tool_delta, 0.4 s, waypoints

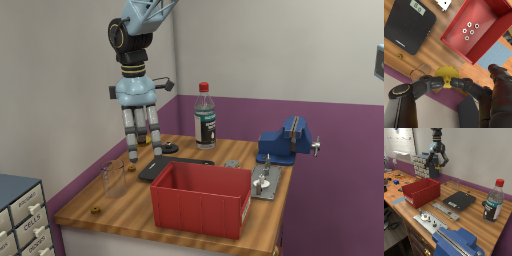R -160 424 1018, -1 100 0, 27 0 -96, 9, tips 0 -19 157, 30 99 174, 0 13 160, -30 98 175. Camera 643, -2 36 93, 100 5 0

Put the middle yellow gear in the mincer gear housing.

R611492491500501484491t500504498i500496501m500493496r500497502
